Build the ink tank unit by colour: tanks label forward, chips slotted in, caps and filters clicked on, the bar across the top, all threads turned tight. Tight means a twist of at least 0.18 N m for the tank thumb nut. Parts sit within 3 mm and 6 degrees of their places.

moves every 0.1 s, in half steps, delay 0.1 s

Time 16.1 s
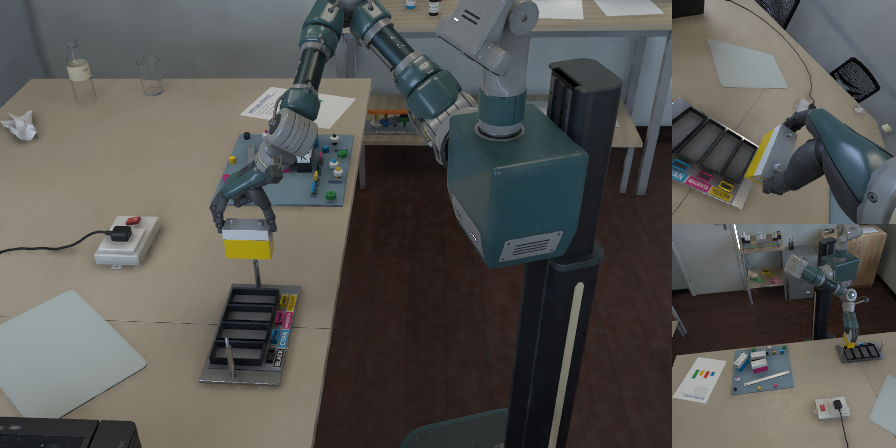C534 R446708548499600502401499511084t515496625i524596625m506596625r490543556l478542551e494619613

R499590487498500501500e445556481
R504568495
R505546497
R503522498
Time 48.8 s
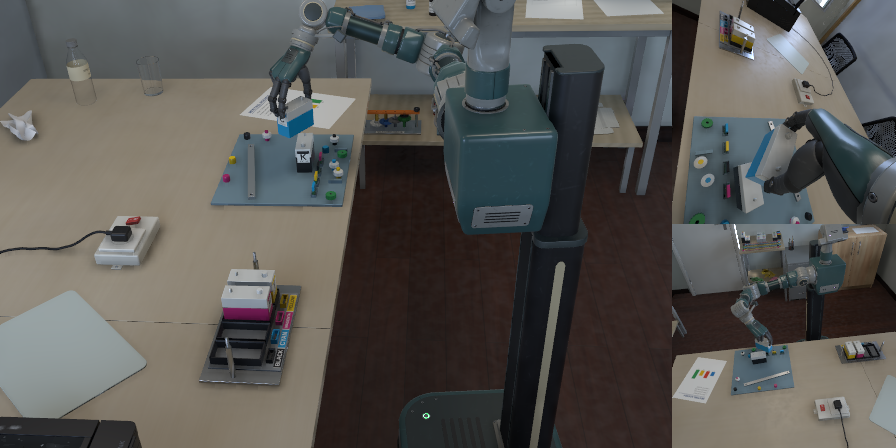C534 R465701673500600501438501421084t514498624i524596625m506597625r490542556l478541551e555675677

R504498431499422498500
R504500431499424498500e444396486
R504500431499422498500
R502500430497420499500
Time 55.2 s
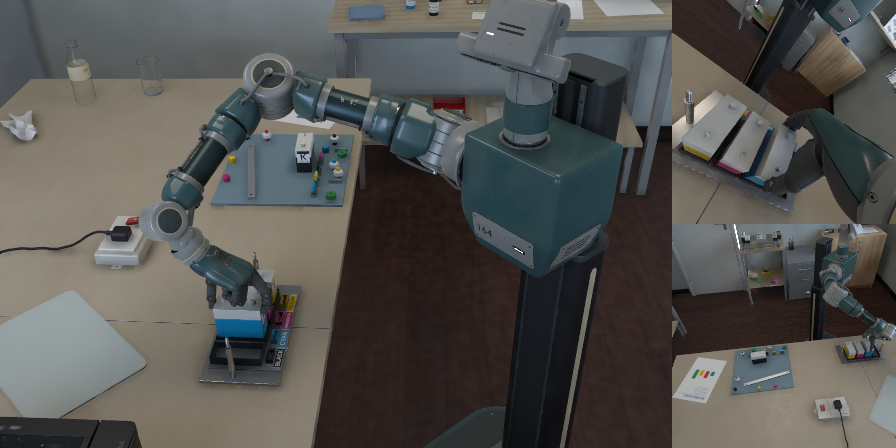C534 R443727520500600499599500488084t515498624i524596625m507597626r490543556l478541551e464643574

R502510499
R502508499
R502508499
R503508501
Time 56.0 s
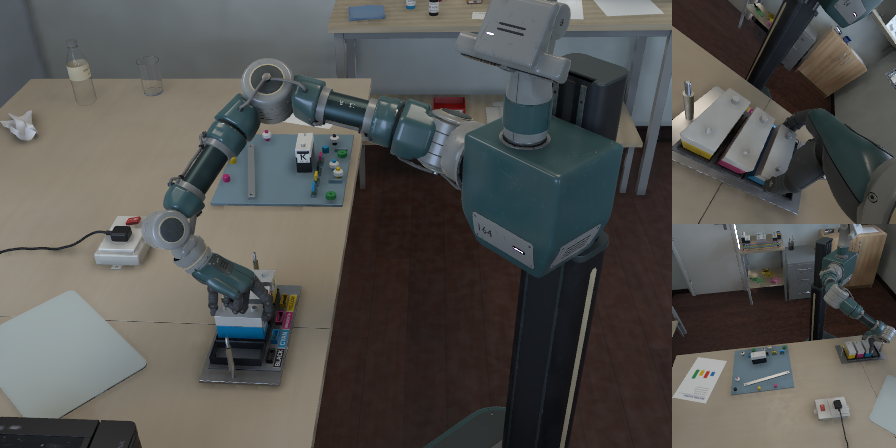C534 R443732520500600499599500488084t515498624i524596625m507597626r490543556l478541551e464645573

R502498499
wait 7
Rt501531500i499483501m499485500
Rt500515501i499492501m500493500
Rt500499500i500501500m501500500
Rm500501500
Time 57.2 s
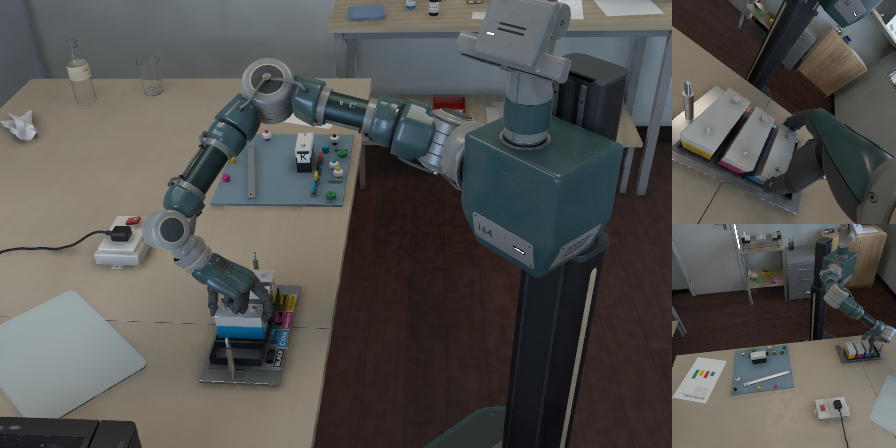C534 R443732520500600499599500488085t515497624i524597625m507597626r490543556l478541551e464645573

Rt500499500i500501500m500502500
Rt500499500i500502500m500502500
Rt500498500i500503500m500503500
Rt500494500i500506500m500505500r500500503l501498502
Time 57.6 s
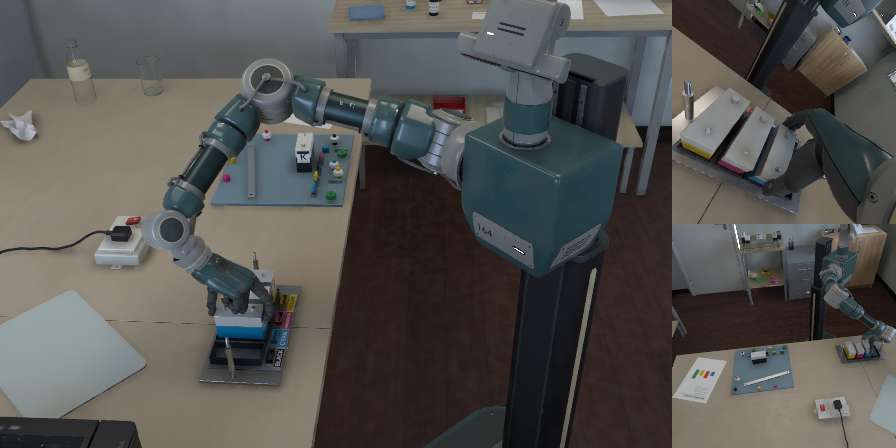C534 R443732520500600499599500488090t515494624i524599625m507600626r490543556l478541551e464645573

Rt500496500i500504500m499504500r500498506l500498505
Rr500496505l501498505
Rr500498505l500500502
R503490501r500500502l500500502
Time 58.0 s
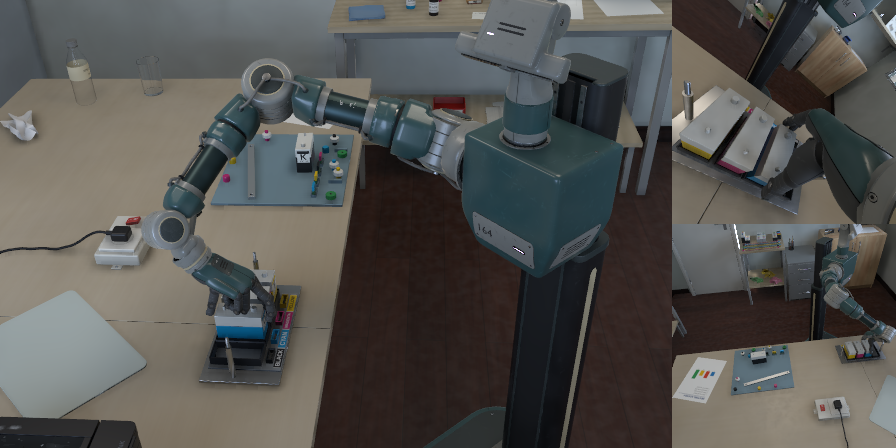C534 R443732520500600499599500488096t515489624i524604625m506604626r490540562l479539556e464645573

R503476501r500501503l500500502
R503466501r500500502
R503466501l501500502
R502476499r500499501
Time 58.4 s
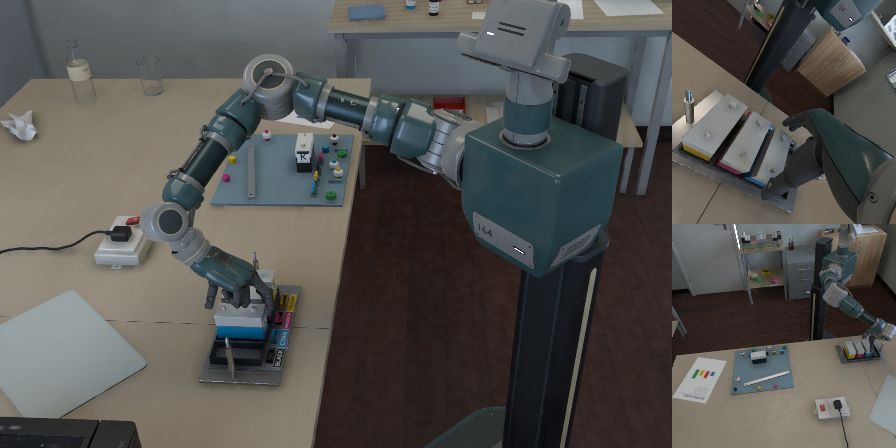C534 R443726520500600499599500488096t515489624i524604625m506604626r490541565l479539558e465643575

R502488499
Rr500500501l500500501
hold
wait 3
R503500501
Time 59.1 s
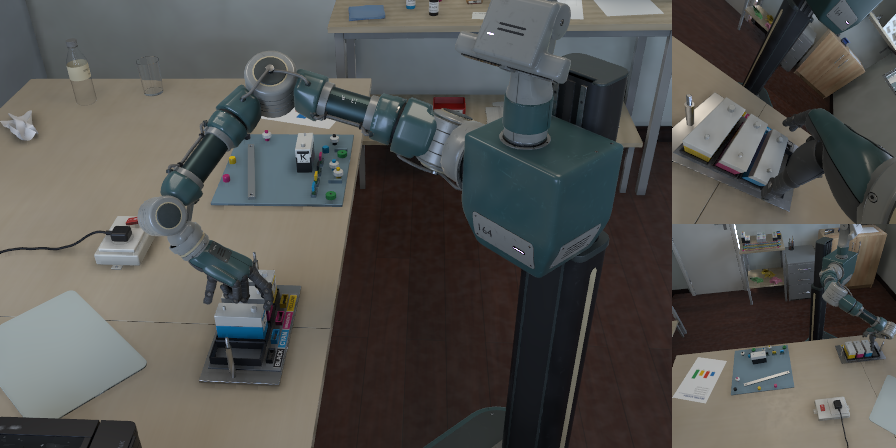C534 R443725520500600499599500488096t515489624i524604625m506604626r490540566l479539560e465642575

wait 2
R503494501
R503474501
R503448501
R503424498
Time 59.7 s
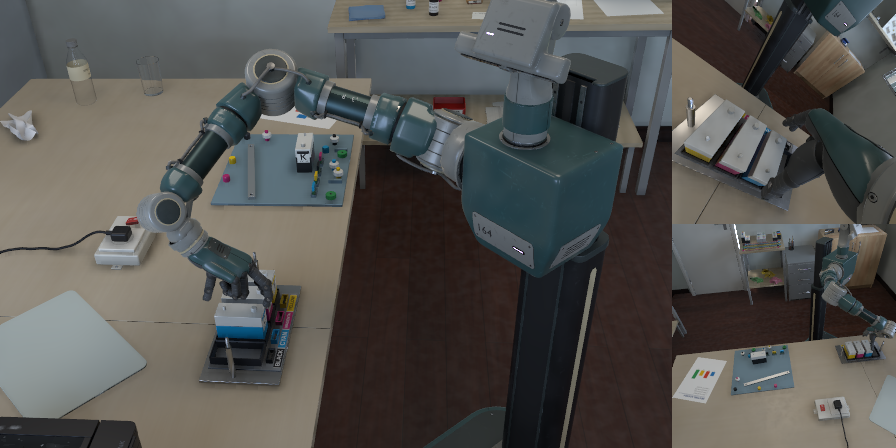C534 R443721520500600499599500487096t515489624i524604625m506604626r490540566l479539560e465642575

R503410498
R502404499
R503404501
R503406501
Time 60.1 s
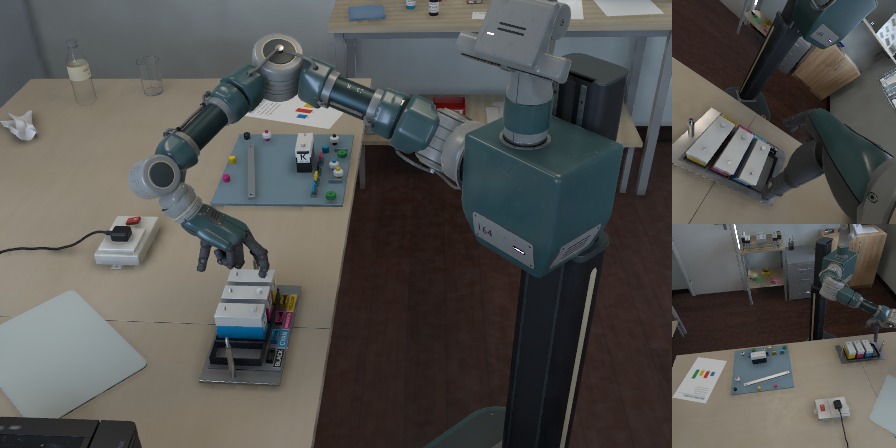C534 R443700520500600499599500488096t515489624i524604625m506604626r490540566l479539560e469634579

R502412499501500502500
R502430499
R503450498e508478493
R503474498
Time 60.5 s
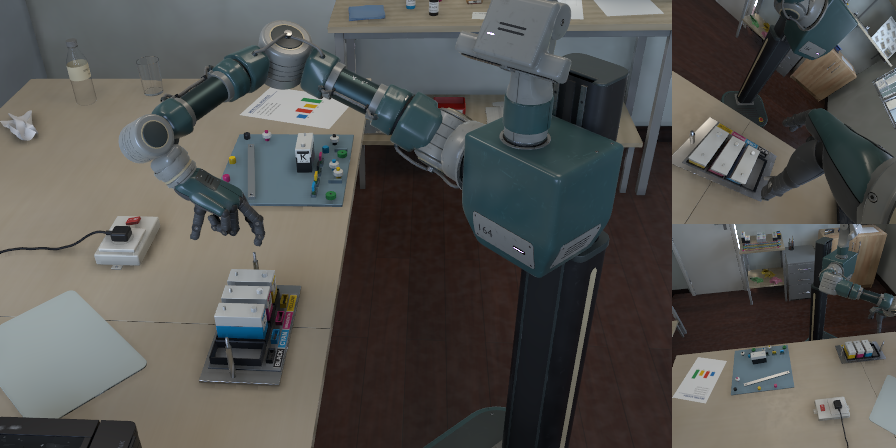C534 R443686520499600499599500488096t515489624i524604625m506604626r490540566l479539560e471630579

R502490499
hold
hold
hold
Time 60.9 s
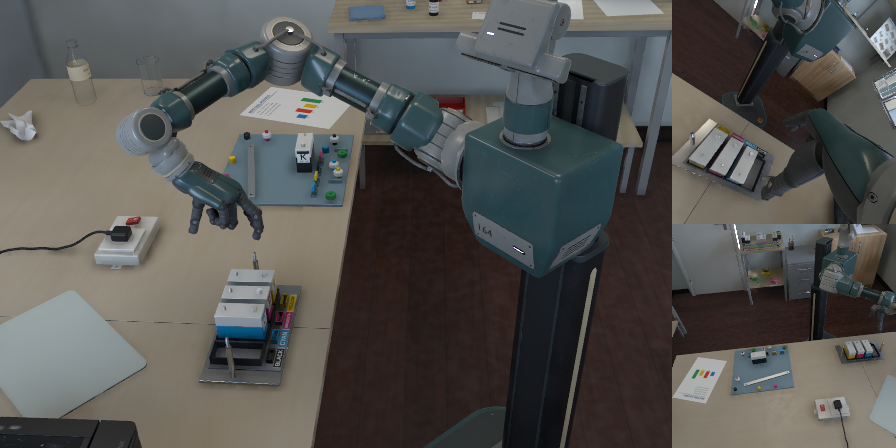C534 R443684520499600499599500488096t515489624i524604625m506604626r490540566l479539560e472628578

R502498503
R497494511502506503500
R491486524502512508500
R484480537504518511500
R478474550505526513500
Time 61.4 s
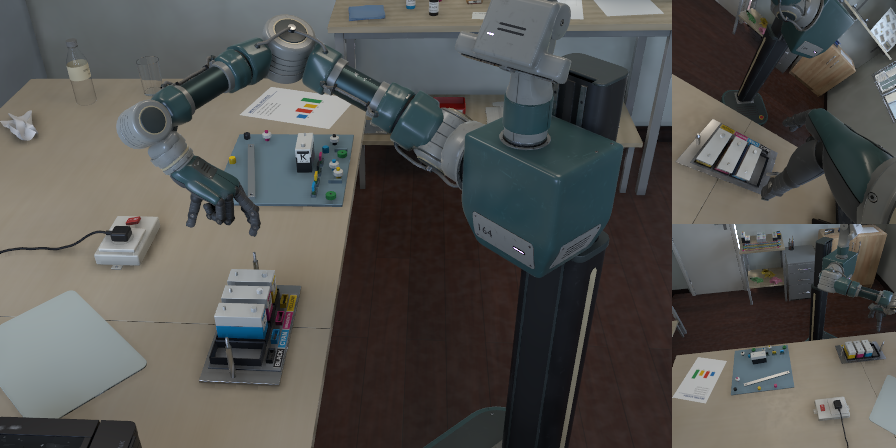C534 R440682525495600501598505480096t515489624i524604625m506604626r490540566l479539560e473628583

R472472560506532515500
R471470570507538517500
R471470579507544517500
R472472585505548518500
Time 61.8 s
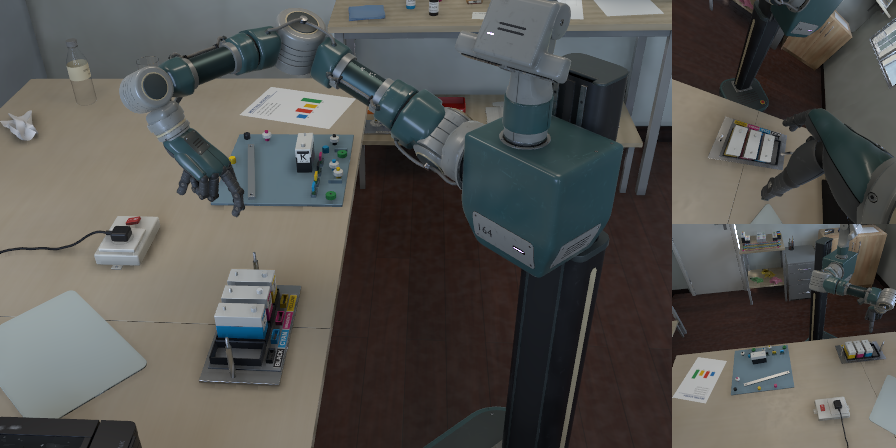C534 R434677537486599507590515459096t515489624i524604625m506604626r490540566l479539560e477628591

R474478588503552517500
R477484589502556515500
R480492585500558512500
R481500580498558508500
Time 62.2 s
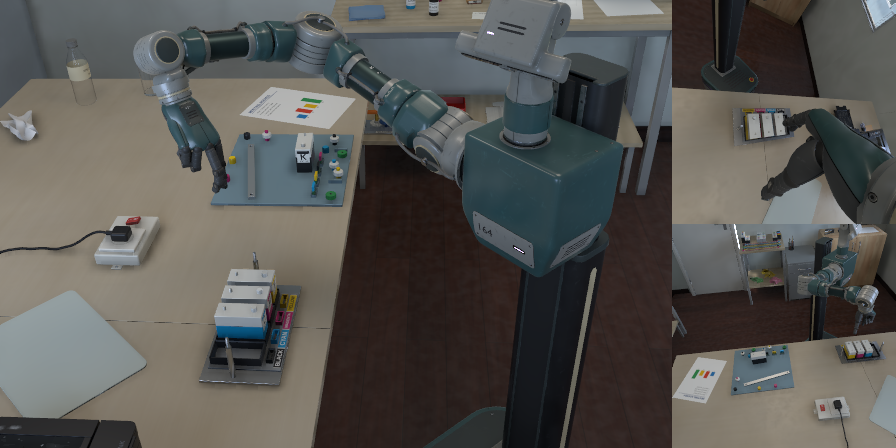C534 R428673557480597515565525428096t515489624i524604625m506604626r490540566l479539560e484635605

R482508570494558506500
R483516558490558503500e516568537
R484522544489554501500e510570526
R484524528490550499500e507572517
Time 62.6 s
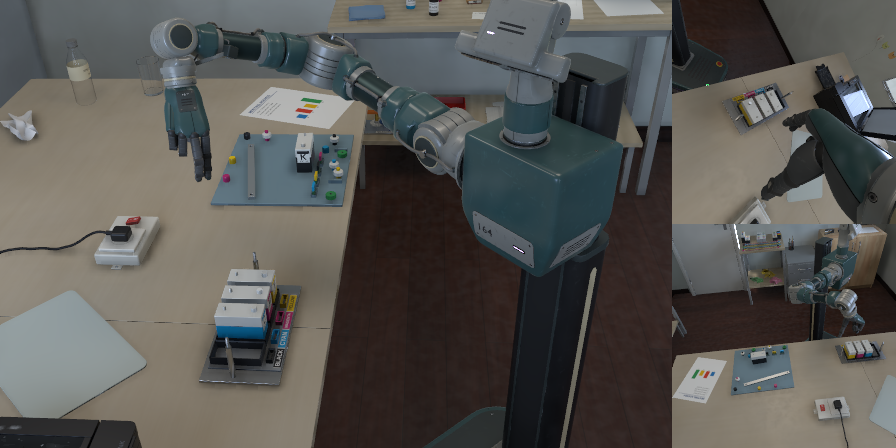C534 R423676572486597517524520405096t515489624i524604625m506604626r490540566l479539560e490652616

R482526513489548497500
R479524500486544496500
R480520489485538495500e486568487
R479516480486534496500e483558482
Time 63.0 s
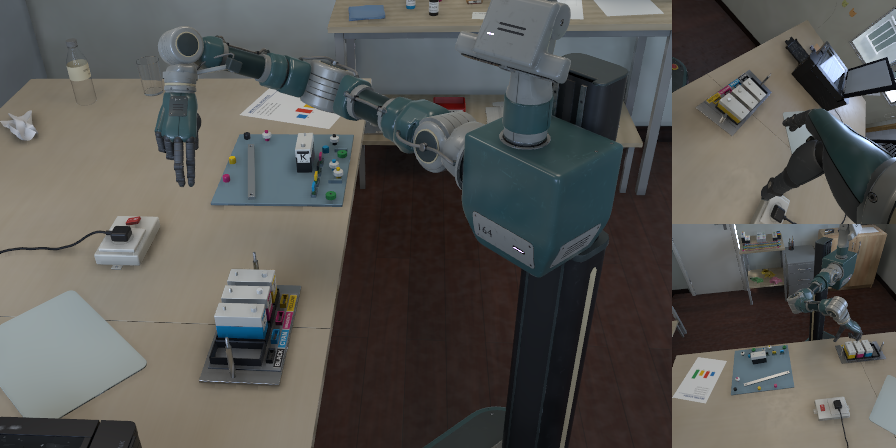C534 R419681573493599512496512401096t515489624i524604625m506604626r490540566l479539560e489664616

R480510472488528495500e479550475
R483508470488524495500e479540475
R485504469489520497500e482534476
R488502475492516498500e486526480
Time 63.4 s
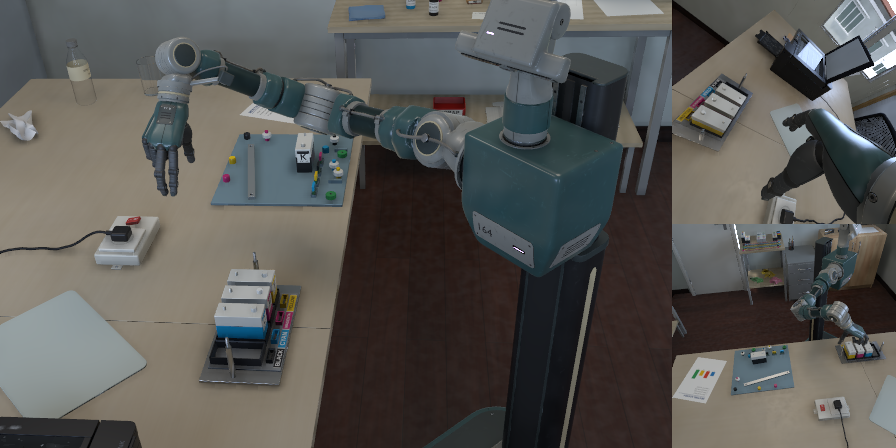C534 R414684566499600503474503403096t515489624i524604625m506604626r490540566l479539560e484676611

R493498479495512499500e488518484
R496498484497508499500e490512487
R500498491
R502498496
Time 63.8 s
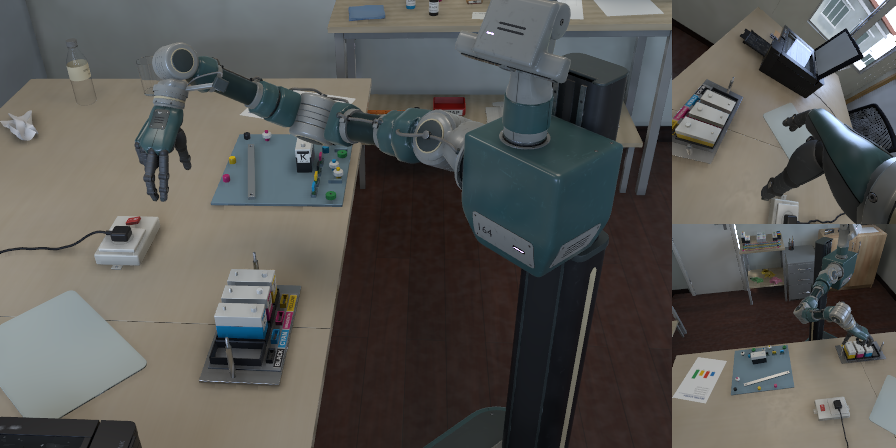C534 R413684563500600501468501405096t515489624i524604625m506604626r490540566l479539560e482679608

R503498498498500501500
hold
hold
R509498495500518500500t500498499i499502499m500502499
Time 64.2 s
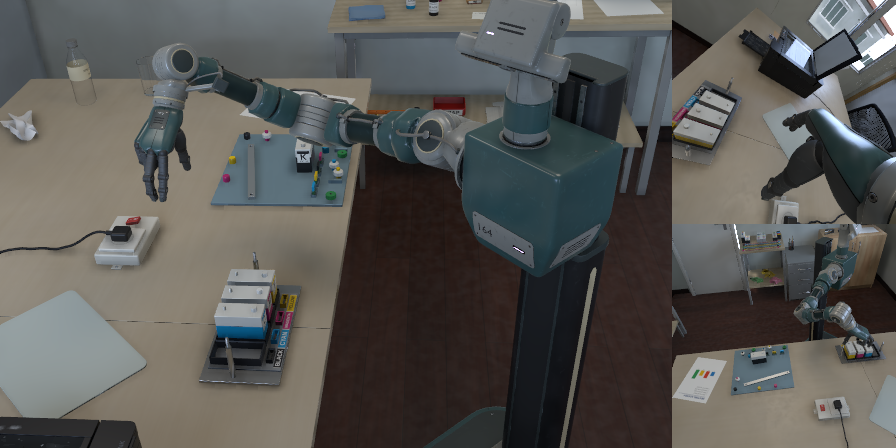C534 R413684563500600500468500405096t515489624i524604625m506604626r490540566l479539560e482679608

R515498489500538500500
R522498483500560500500m500502500e523536512
R527498478500576500500t500499500e518546503
R527500475500584500500
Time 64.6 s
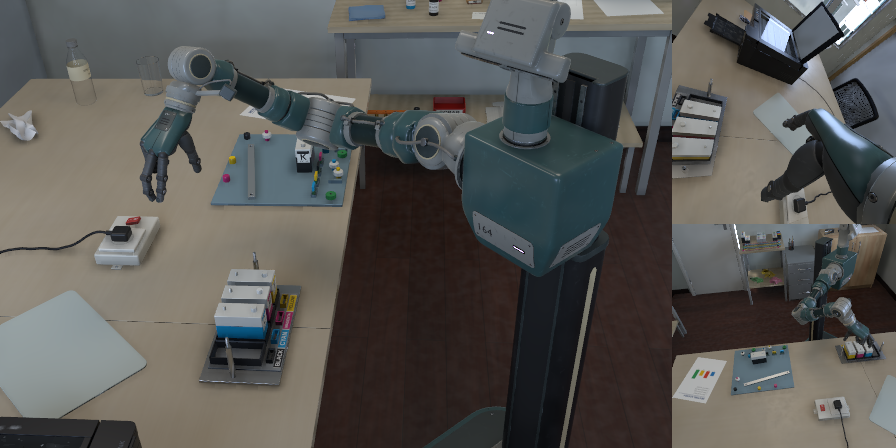C534 R415684560500600500440500420096t515488623i523602625m506606625r490540566l479539560e485682611

R529498474498584501500
R529498474498584501500
R527500475500582500500
R523502480500570500500
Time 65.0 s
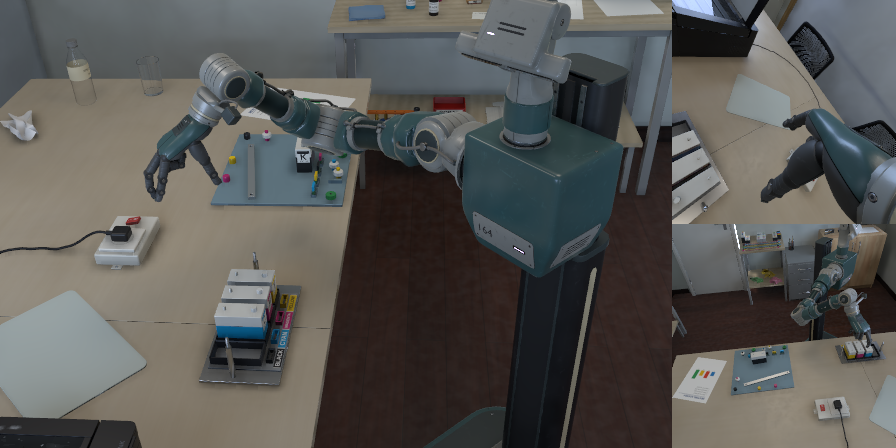C534 R421684555499600500405500470096t515487623i523602625m506606625r490540566l479539560e488687611

R518500483497556499500
R516502484497548499500
R516504488499544498500e493440504
R514506492500540500500e483486487
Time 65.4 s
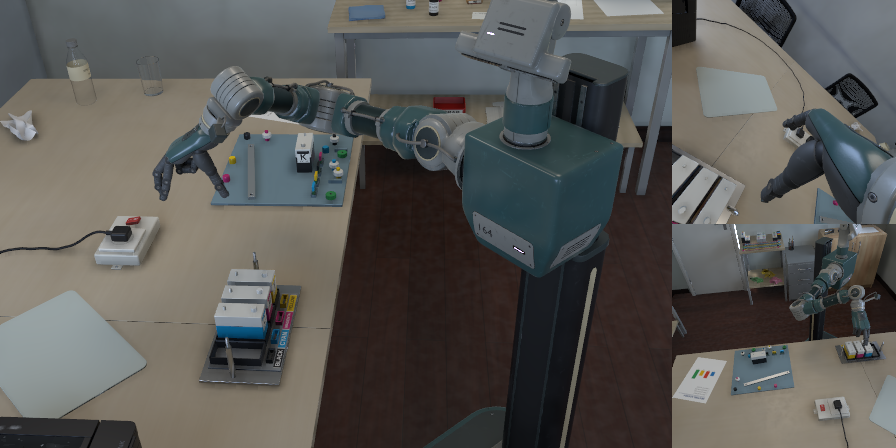C534 R424685552500600500401499511096t515487623i523602625m506606625r490540566l479539560e487675613

R510508490500536500500
R511512487499534498500
R513510486500534500500e478504473
R514510488500532500500e490466494
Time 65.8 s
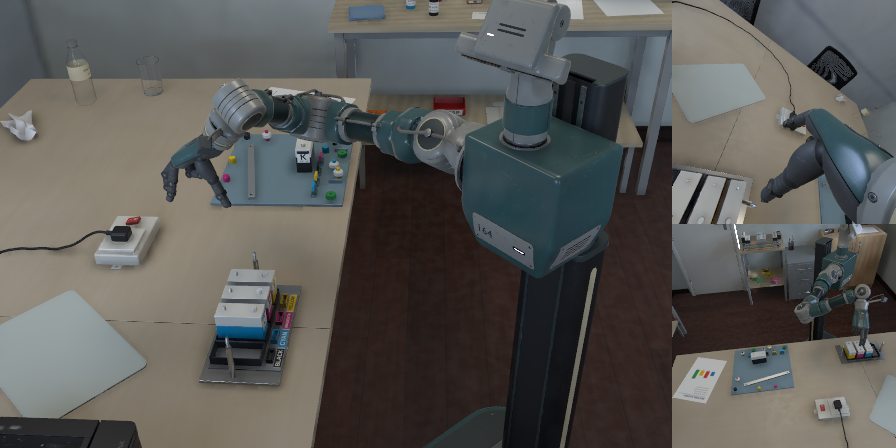C534 R426687549500600500408500539096t515487623i523602625m506606625r490540566l479539560e480677607

R512512493500528500500e497452506
R510518494500524500500e498458504
R509518495500524500500e496464500
R509518492499522498500
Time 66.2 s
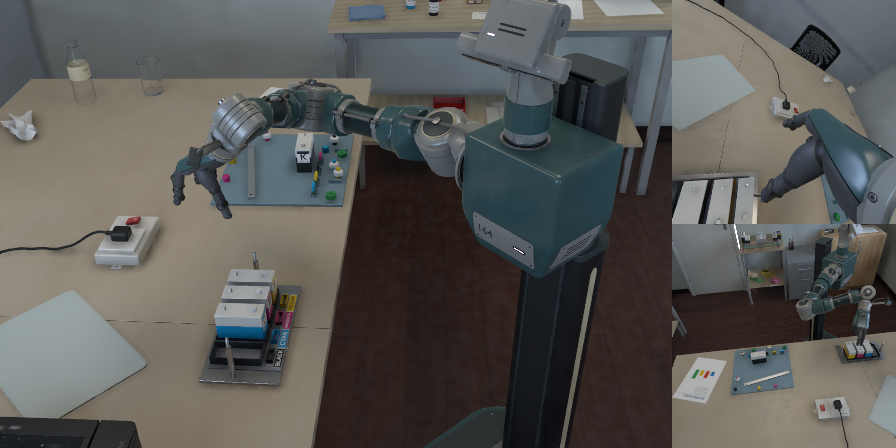C534 R428690548499600500416499555096t515487623i523602625m506606625r490540566l479539560e479670607

R510520494499524498500
R512522493501524497500
R512534493502530499500
R515562489500538500500
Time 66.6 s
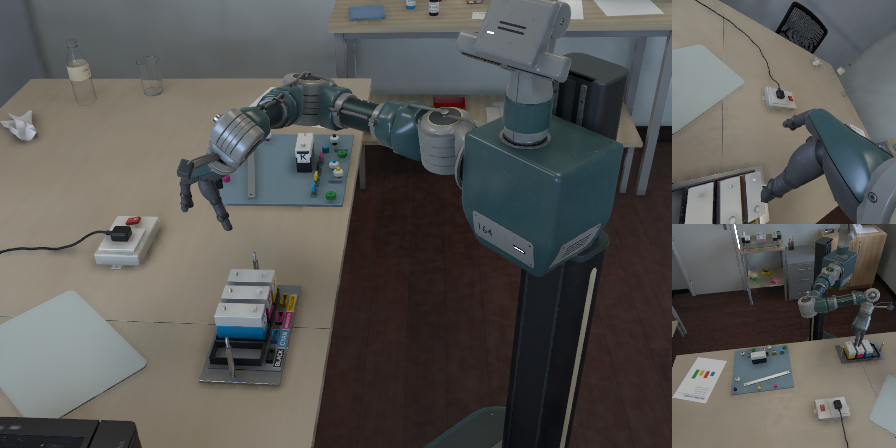C534 R430696546500600500430500571096t515487623i523602625m506606625r490540566l479539560e477663604

R515584489500536500500
R512592493500526500500
R508578498500516500500
R506556499
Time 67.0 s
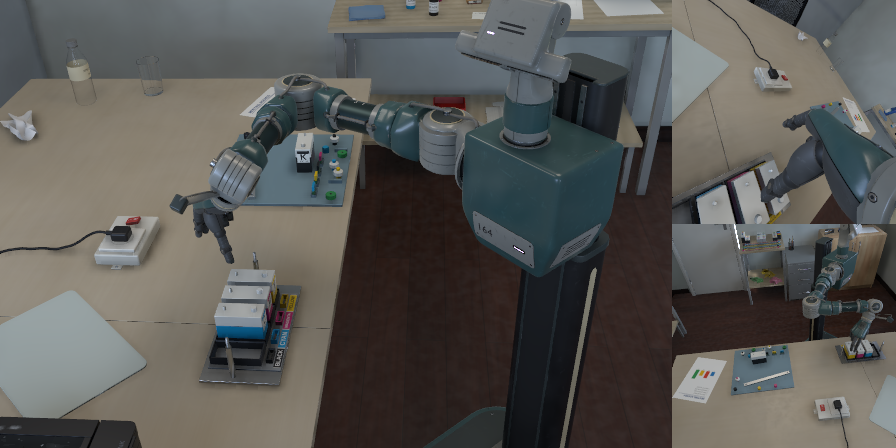C534 R431712545500600501445499583096t515487623i523602625m506606625r490540566l479539560e475664601

R503532498500502500500
hold
hold
hold
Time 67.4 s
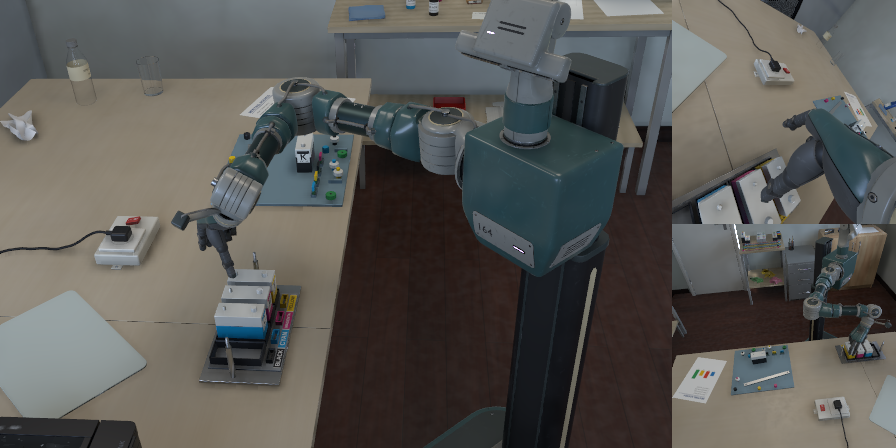C534 R432718545500600501446499584096t515487623i523602625m506606625r490540566l479539560e474666600

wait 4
B500499499
B499496492
B498489480
B496481465
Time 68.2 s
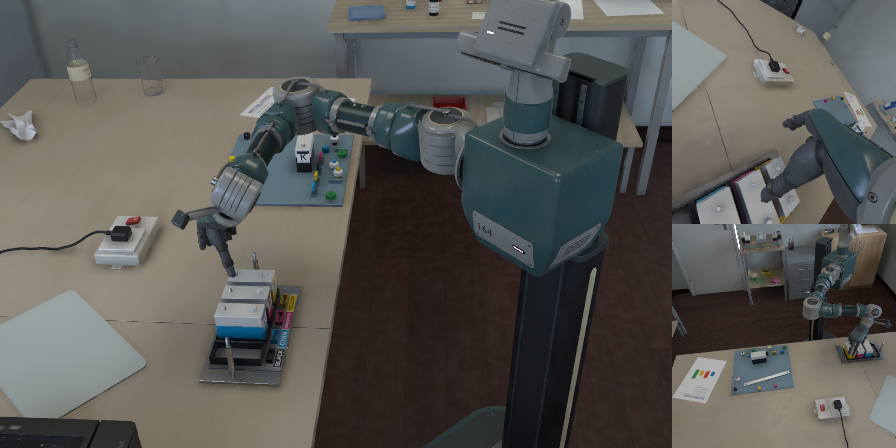C534 R431718547500600501447499585096t515487623i523602625m506606625r490540566l479539560e475666605

B494474452
R502498503 B492468441
B491463433
B490460427
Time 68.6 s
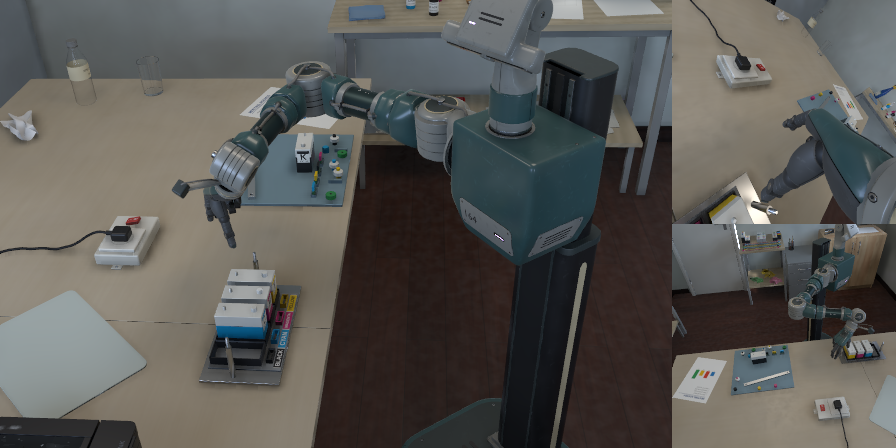C534 R431718580500600501460499592096t515487623i523602625m506606625r490540566l479539560e485666633

B489459423
B489459422
R502498496500500500500 B489460424
R502498496 B490462429
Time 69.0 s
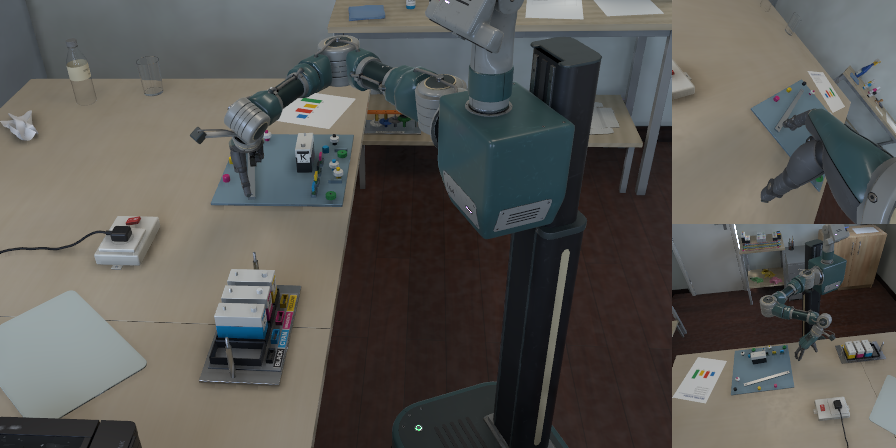C534 R439718623500600501479499598096t515487623i523602625m506606625r490540566l479539560e499666660

B491466436
B493471445
B495476456
B496483469
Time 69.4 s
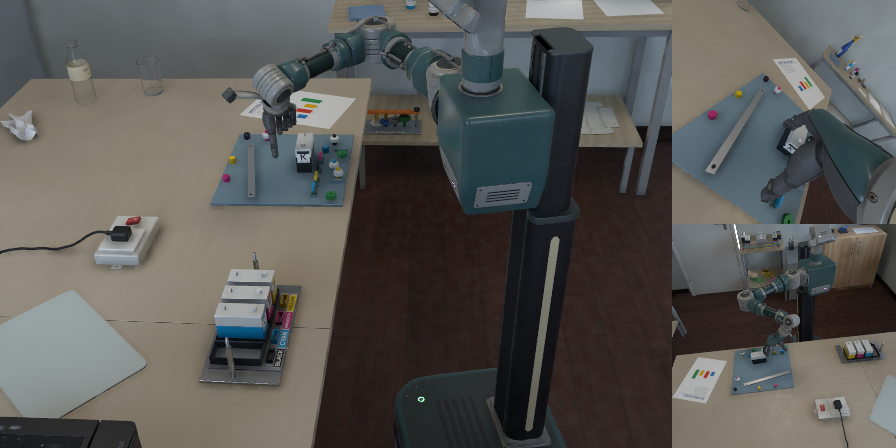C534 R456717666500600500500500600096t515487623i523602625m506606625r490540566l479539560e524666692

B498491483
hold
hold
hold
